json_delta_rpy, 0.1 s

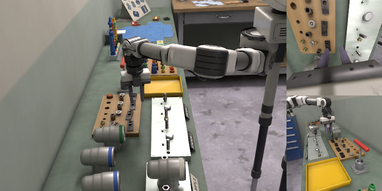R 699 3 131, 0 -1 -100, -97 -22 0, 31. Base. Camera 600 1145 746, 6 -88 -46, -100 -4 -5

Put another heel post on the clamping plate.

{"arm": {"position": {"x": 25.7, "y": 1.0, "z": -3.0}, "rotation": {"roll": -0.1, "pitch": -0.1, "yaw": 2.8}}}
